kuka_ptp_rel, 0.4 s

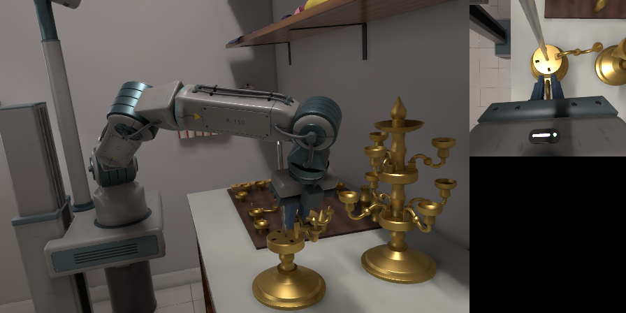R joints 77 60 55 58 -27 97 -128, 436 -441 178, -6 42 -90, 100 9 -2, 13. Torso joints 512. Base. Camera 209 -1083 479, 18 96 -23, 97 -20 -10

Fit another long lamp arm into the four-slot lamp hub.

PTP_REL {A1 1.51, A2 -0.68, A3 0.96, A4 4.29, A5 0.87, A6 -1.50, A7 -1.53}
GRIP(0.0)
